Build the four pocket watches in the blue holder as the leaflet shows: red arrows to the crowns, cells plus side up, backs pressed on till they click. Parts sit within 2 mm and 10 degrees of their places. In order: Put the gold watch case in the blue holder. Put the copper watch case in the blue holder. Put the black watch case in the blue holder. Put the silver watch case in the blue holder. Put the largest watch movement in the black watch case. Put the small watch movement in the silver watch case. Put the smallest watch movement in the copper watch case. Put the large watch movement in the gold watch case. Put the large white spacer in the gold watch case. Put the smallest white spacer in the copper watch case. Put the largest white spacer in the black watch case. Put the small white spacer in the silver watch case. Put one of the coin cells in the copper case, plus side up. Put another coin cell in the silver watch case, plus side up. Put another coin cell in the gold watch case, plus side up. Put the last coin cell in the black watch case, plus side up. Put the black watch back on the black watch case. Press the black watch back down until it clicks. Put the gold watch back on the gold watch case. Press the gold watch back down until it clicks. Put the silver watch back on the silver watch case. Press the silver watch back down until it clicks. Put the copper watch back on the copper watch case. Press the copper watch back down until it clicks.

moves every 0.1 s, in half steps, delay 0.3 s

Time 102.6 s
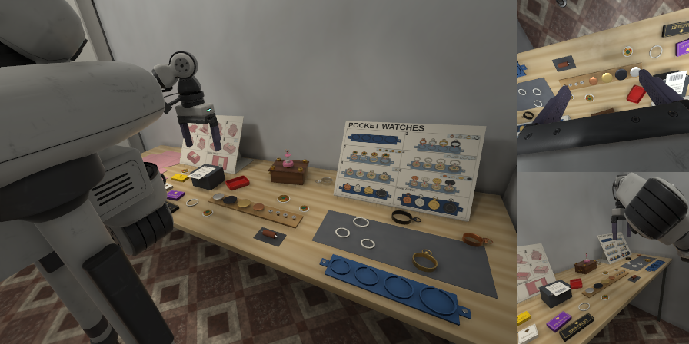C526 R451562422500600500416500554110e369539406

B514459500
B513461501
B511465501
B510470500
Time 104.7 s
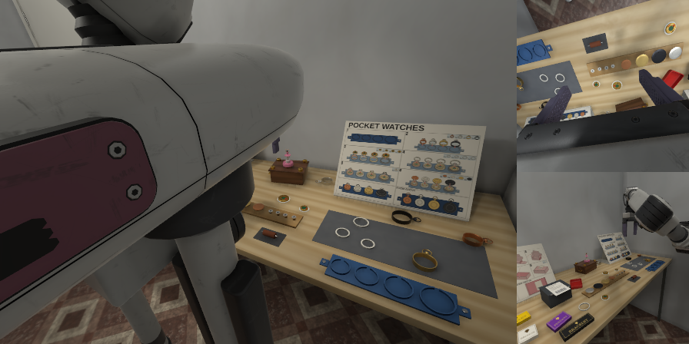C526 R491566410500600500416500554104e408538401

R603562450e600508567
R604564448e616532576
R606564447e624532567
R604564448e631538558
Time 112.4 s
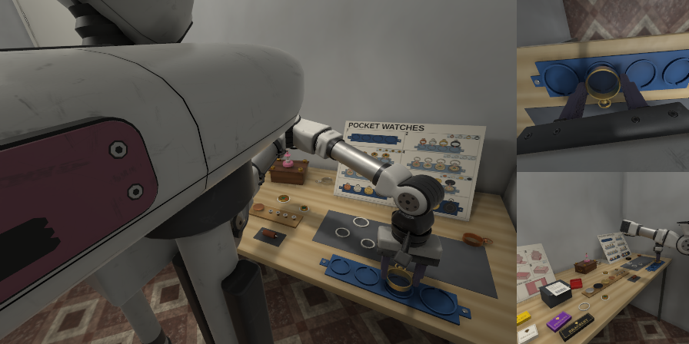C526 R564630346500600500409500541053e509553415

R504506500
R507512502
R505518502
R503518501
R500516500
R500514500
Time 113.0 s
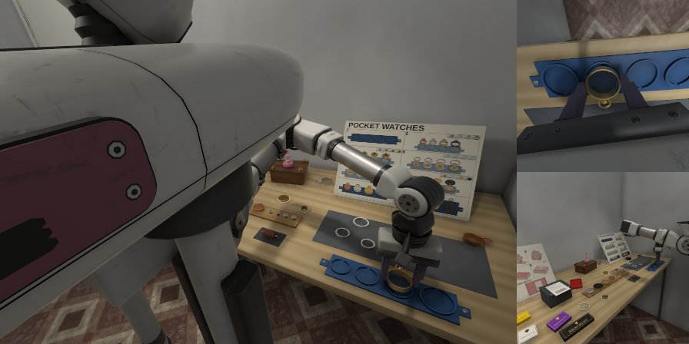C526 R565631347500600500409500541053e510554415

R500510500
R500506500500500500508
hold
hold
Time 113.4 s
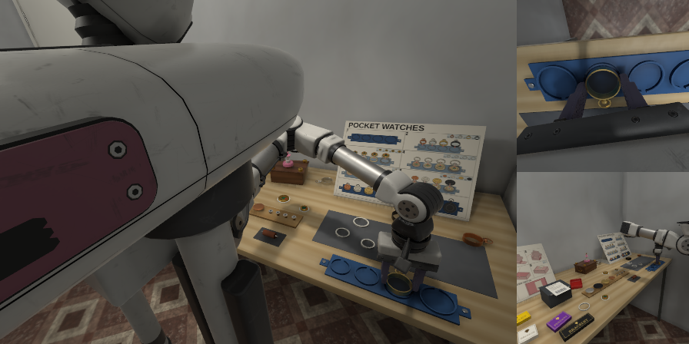C526 R565635347500600500409500541053e510556415

hold
hold
hold
hold
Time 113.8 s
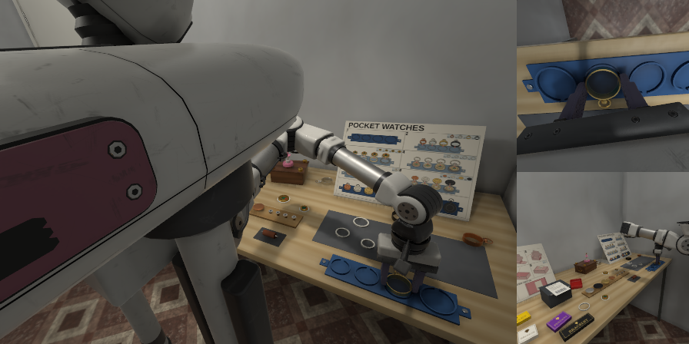C526 R565635347500600500409500541056e511556415

hold
R500488500
R505472502500498500500
R521456509500492500500
R541450519500484500493
R575462534500470500500
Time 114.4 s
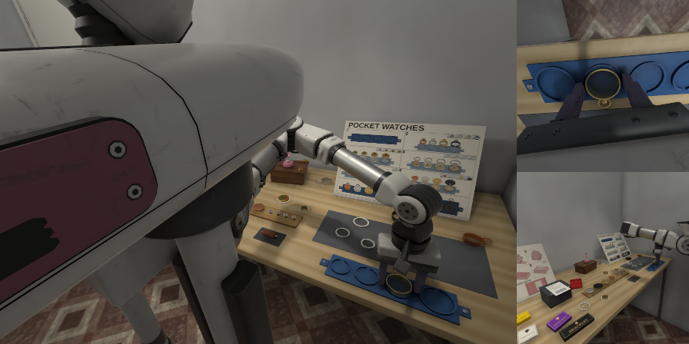C526 R565633347500600500409500541061e510555415

R603480547500456500500
R620494553500446500500
R623500554502444499500
R624502556502444499500
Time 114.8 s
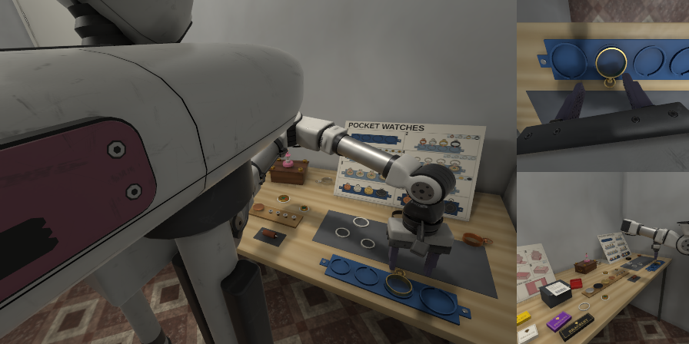C526 R576625352500600500403500525061e513552413

R626500557501444497500
R628502556501444497500
R624504556501444497500
R613508551502448499500
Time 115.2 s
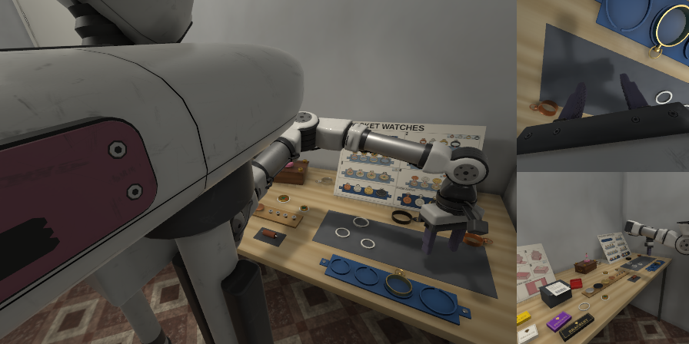C526 R601624363499600500401499486054e525556404

R597514542502454499500
R564524527503470497500
R532528516503486497500
R511520507
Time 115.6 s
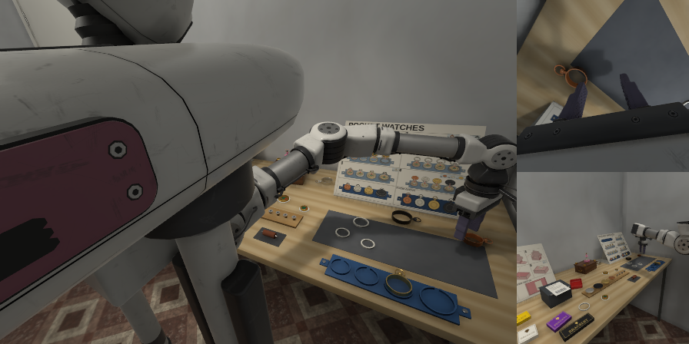C526 R626625374499600499414498449054e539562388

hold
R502502499
hold
hold
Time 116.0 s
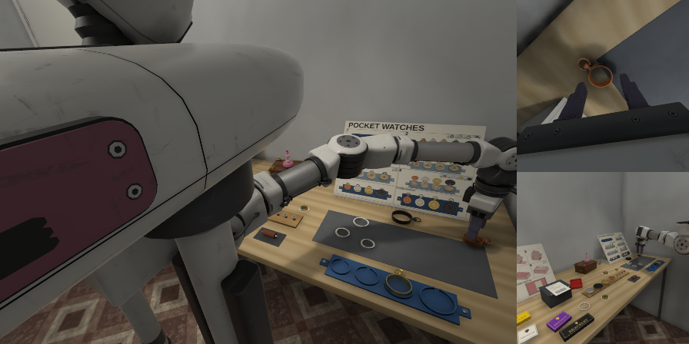C526 R632629377500600500419500441054e542565384

hold
R501508504
R504518505
R503524503
R501524502
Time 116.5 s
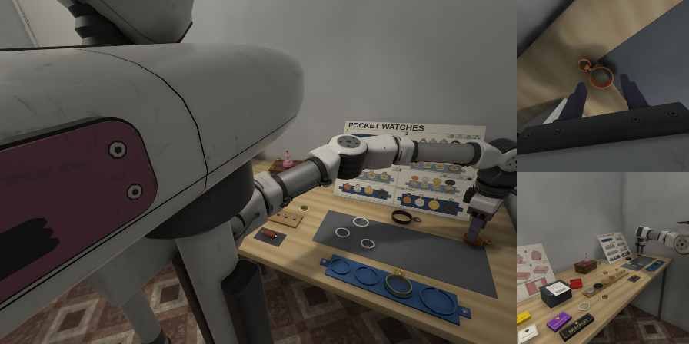C526 R632630377500600500419500441054e542566384

R500522500
R500520500
R500514500
R500508500500500500486
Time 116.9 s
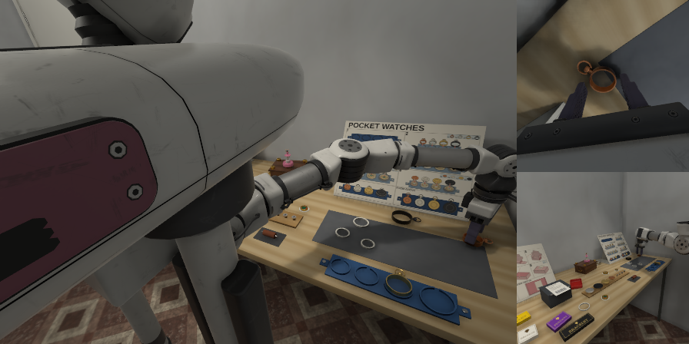C526 R633635378500600500419500441054e543568384

hold
hold
hold
hold
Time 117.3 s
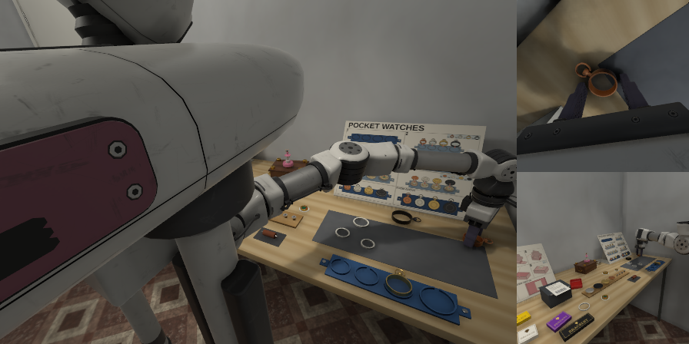C526 R633637378500600500419500441054e543569384

hold
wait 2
R500486500
R498470501500498500500
R487448499500494500500
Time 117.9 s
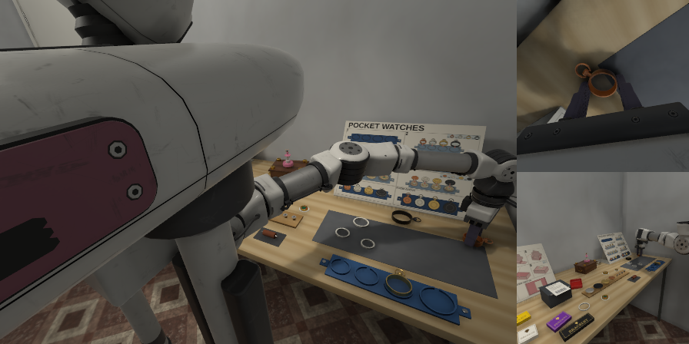C526 R633637378500600500419500441043e543569384

R471438496500490500500
R435446492498478501500
R401464488498468501500
R377482486498458501500
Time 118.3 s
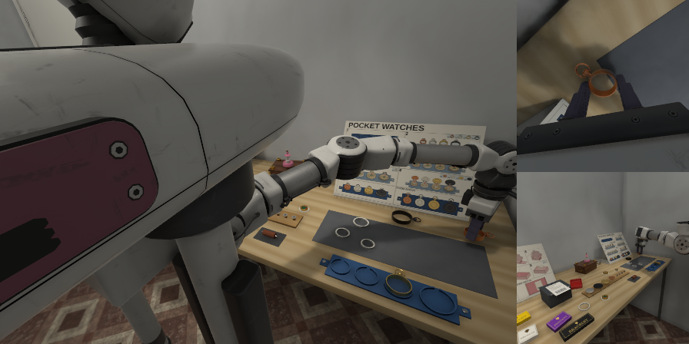C526 R630628377500600500421501438043e540563387

R368494484498452501500e406444578
R363500483499450503500e407448565
R363500481499448503500
R364500481499448503500e408466550
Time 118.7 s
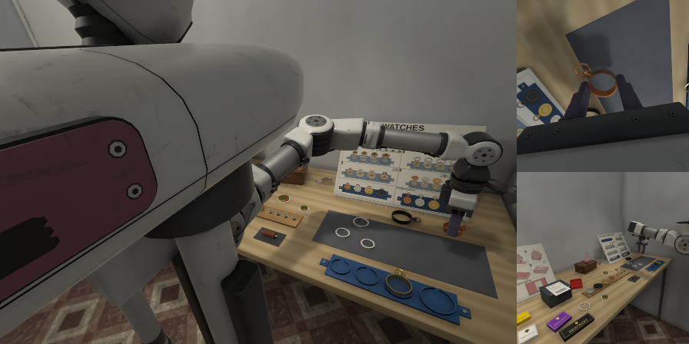C526 R607623375501600500442501419043e523552405

R365500483498448501500e407486548
R365500483498450501500e404498547
R365500483498450501500e404514545
R365500483499448503500e406502533
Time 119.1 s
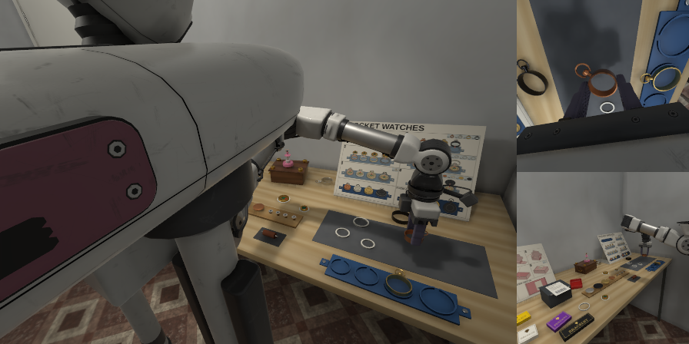C526 R579623371501600501475501403043e503545416

R367502482499450503500e406490523
R380510483499456503500e415512524
R401520486498464501500e429530521
R436530490498478501500e456526514
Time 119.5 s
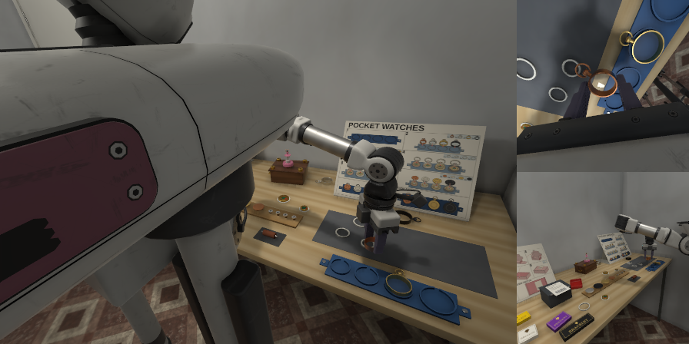C526 R551623367500600500510500401043e483545423

R468532495500490500500
R490522497500496500500
R498510501
hold
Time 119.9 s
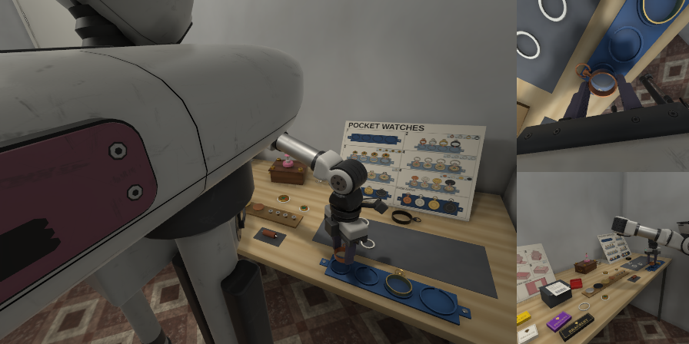C526 R536628365500600500528500404043e473549426

hold
hold
R500506500507500506500
R498514501510500509500
R500520500507500508500
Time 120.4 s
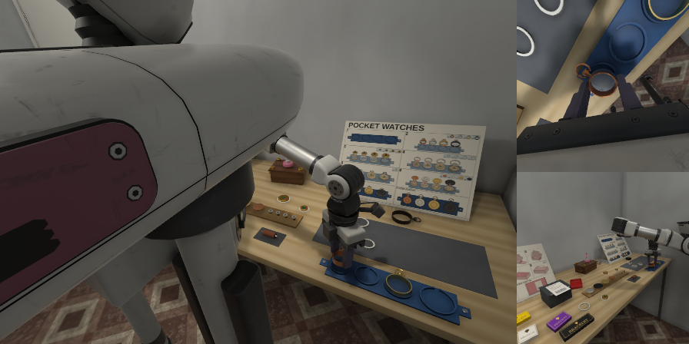C526 R536630365500600500528500404043e473550427

R500520500
R500518500
R500516500
R500510500
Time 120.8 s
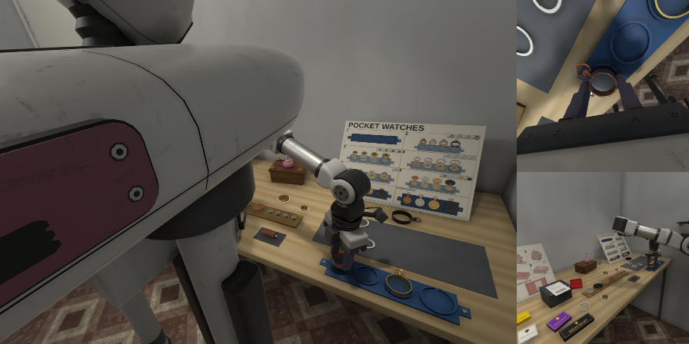C526 R536633365495600504528506404043e479550426

R500506500500500500510
R500504500500500500508
hold
hold
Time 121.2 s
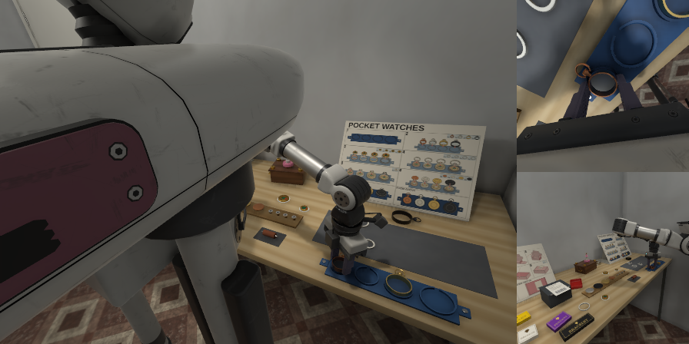C526 R536635365495600504528505404043e480551426

hold
hold
hold
hold
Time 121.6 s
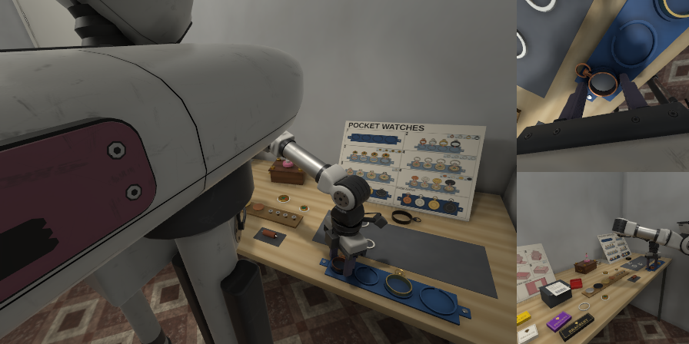C526 R536636365496600504528505404051e480551426

hold
R502488499496500495500
R505472502492500490500
R522454513493502492500
R543450529497504497517
R577464550500508500500
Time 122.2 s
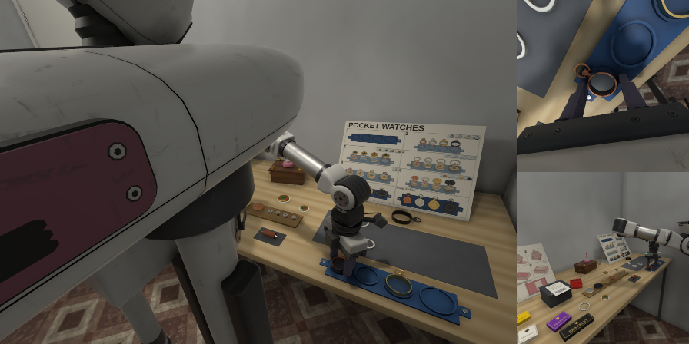C526 R536634365498600502528503404051e476551426

R600484567500512500500
R614496577500514500500
R618500580502514499500
R618502580502514499500
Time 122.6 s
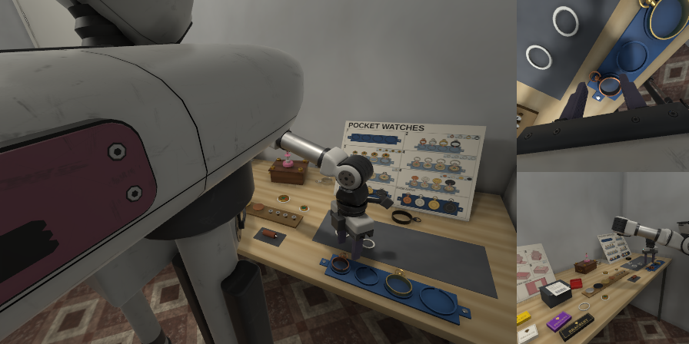C526 R548625373500600500524500403059e478550426

R618502580502514499500
R620502581502514499500
R618504580502514499500
R609510572502512499500
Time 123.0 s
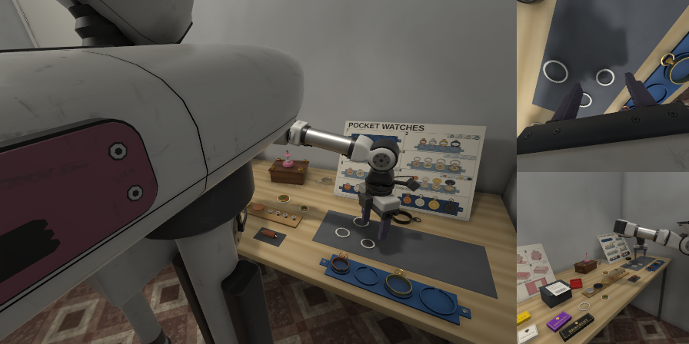C526 R571625389500600499514499401068e492554424

R592518562502510499500
R560530539502508499500
R529532519
R509522507
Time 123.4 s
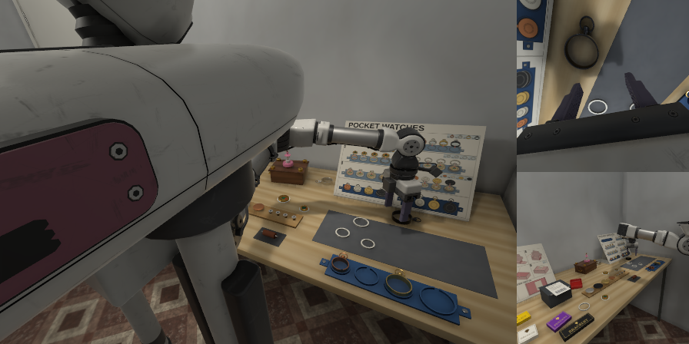C526 R594626405499600499505499400068e508560418

R503510503501500497500
hold
hold
hold
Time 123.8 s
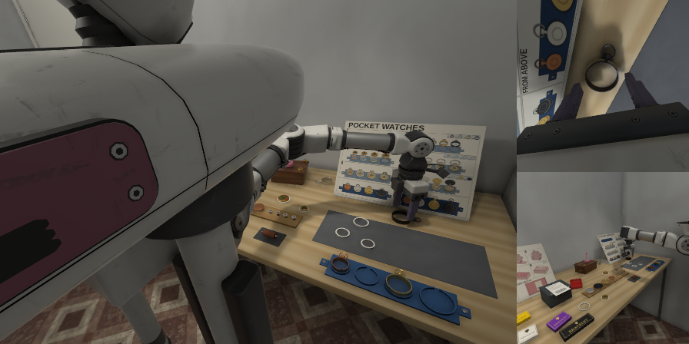C526 R600631409500600500503500400068e511563416

R500506500
R500514500
R500520500
R500520500
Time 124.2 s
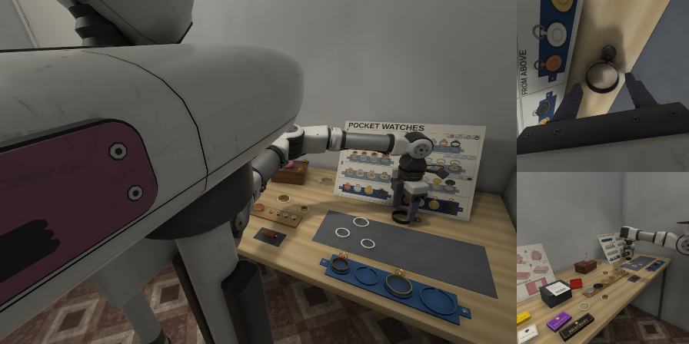C526 R600632409500600500503500400068e511563416

R500516500
R500510500500500500486
R500506500
hold
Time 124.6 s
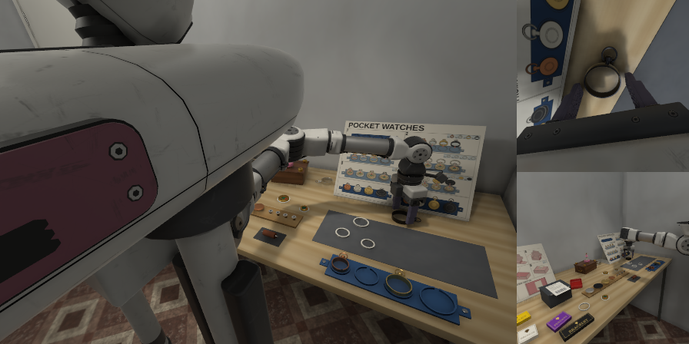C526 R600636409500600500503500400068e511565416

hold
hold
hold
hold
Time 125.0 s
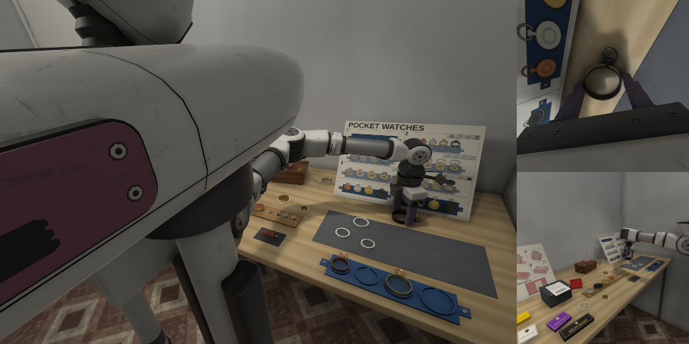C526 R600637409500600500503500400058e511566416

hold
R500484500
R499468498500498500500
R496446482500490500500
R490436461500478500500
R478448425500458500500
R470470392500440500500
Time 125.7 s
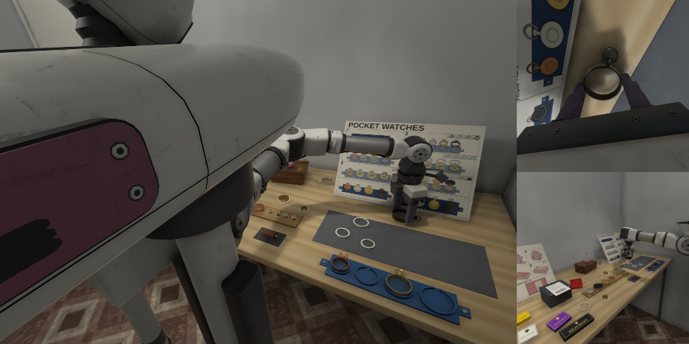C526 R600632408500600500504500400058e511562416

R466488370500428500500
R464496364498424501500
R462500365498422501500e519478482
R462500365498422501500e526480477
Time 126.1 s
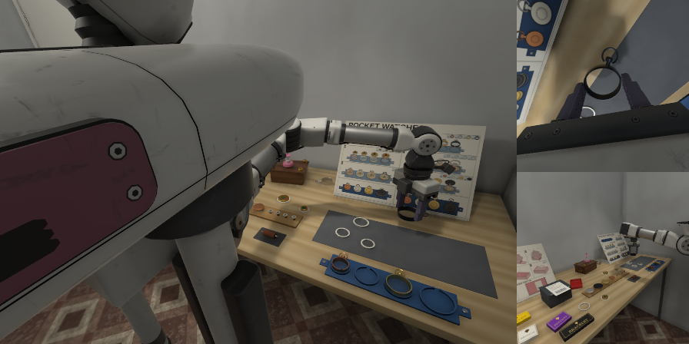C526 R596623391501600501537500407058e510554415

R463500362498424501500
R462502367498424501500
R466510380500428500500
R473520399500438500500
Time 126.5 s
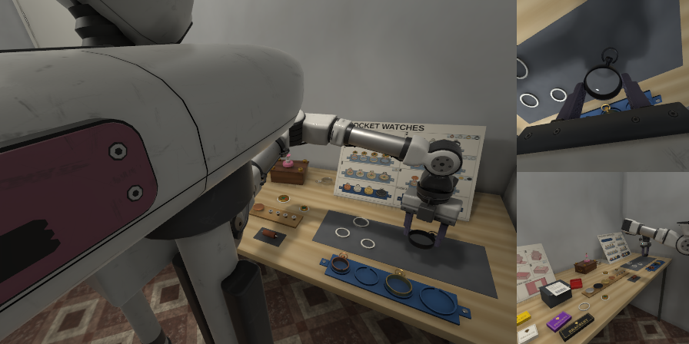C526 R588623362500600500580500440058e515549411

R482528434498460501500
R491532469498480501500
R498522490500492500500
hold
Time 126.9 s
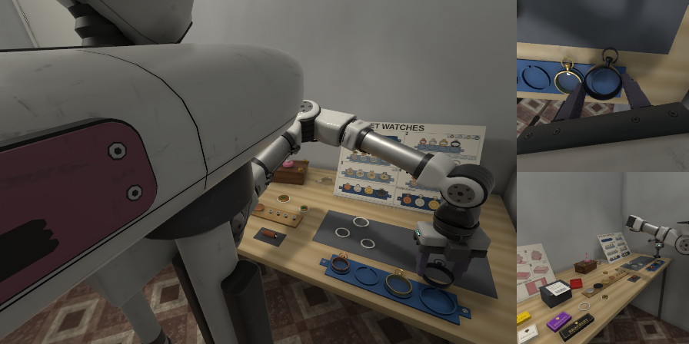C526 R582626339500600500599500483058e523546403

hold
hold
hold
hold
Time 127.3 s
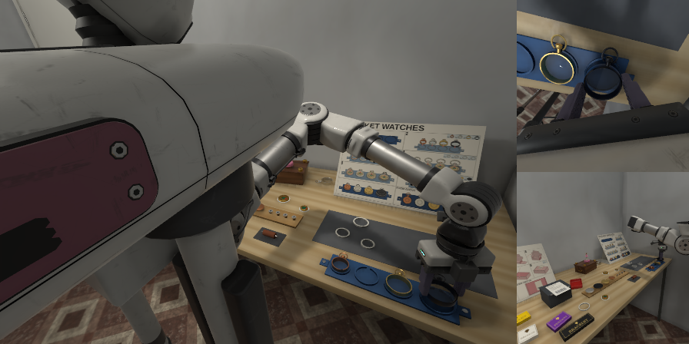C526 R581630336500600500599500488058e524547402

R500506500
R500512500500498500500
R500518500
R500518500
R500516500
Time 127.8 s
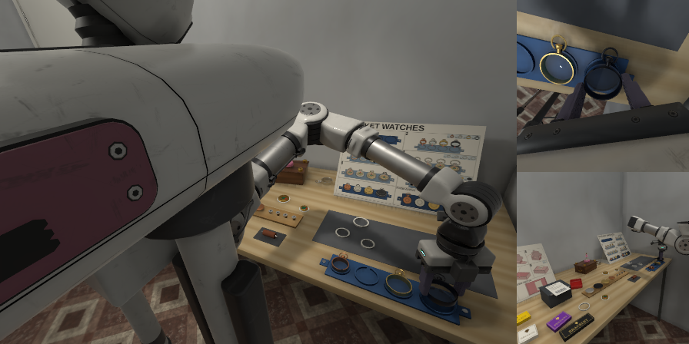C526 R581630337500600500599500488058e524548402

R500512500
R500508500
R500506500500500500510
R500504500500500500508
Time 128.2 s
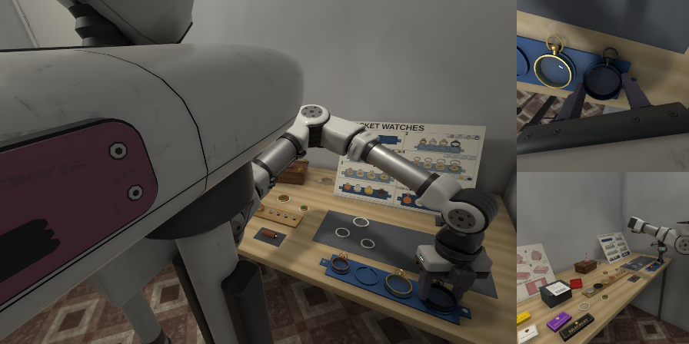C526 R581634337500600500599500489058e525549402

hold
hold
hold
hold
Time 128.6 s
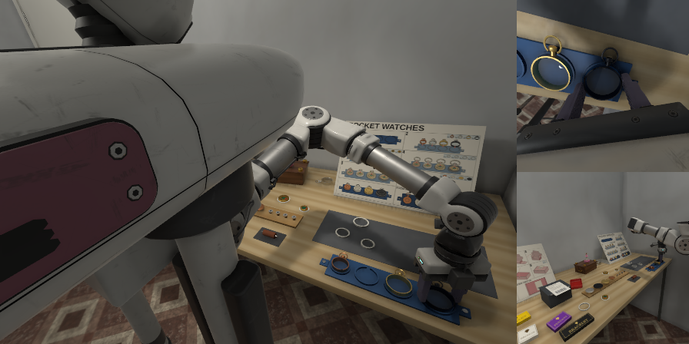C526 R581635337500600500599500489058e525550402

hold
hold
hold
hold
R500486500
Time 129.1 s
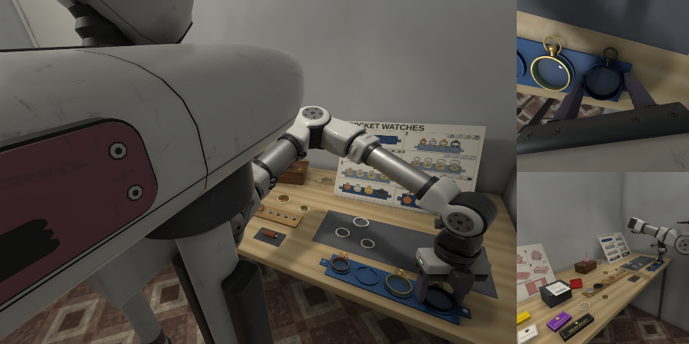C526 R581635337500600500599500489066e525550402

R499468503
R495448515
R489438532500500500493
R477442564e440484544
R467454594e420512566
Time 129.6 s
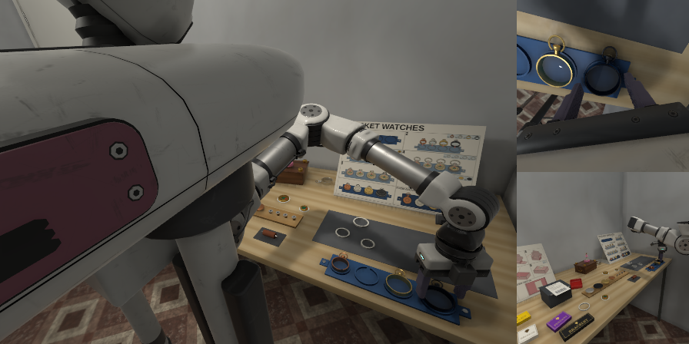C526 R581629338500600500599500489066e523547403

R458472616e403516571
R456482626e397504560
R456488628
R458492627
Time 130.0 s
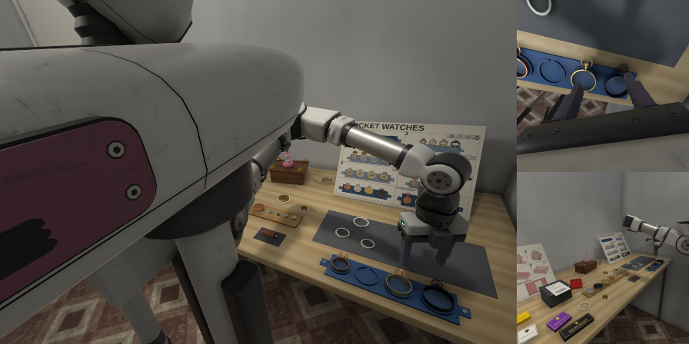C526 R574619355501600500599499489059e508546414

R459498629
R459502629500498500500
R461506628500492500500
R461508628501482502500
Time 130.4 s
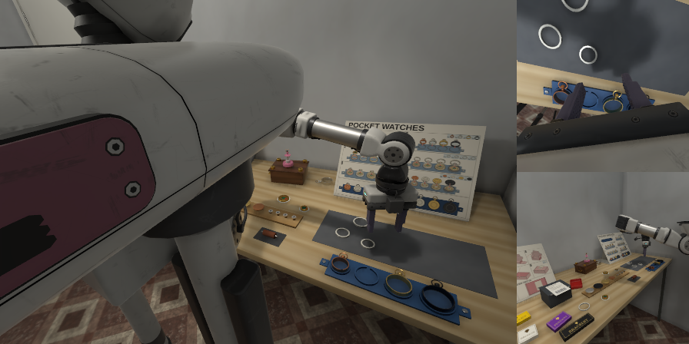C526 R565617382500600500599500489059e486546423

R463510629501462502500
R463512629500444500500e440510506
R463514629502436499500e450512504
R465516629502434499500
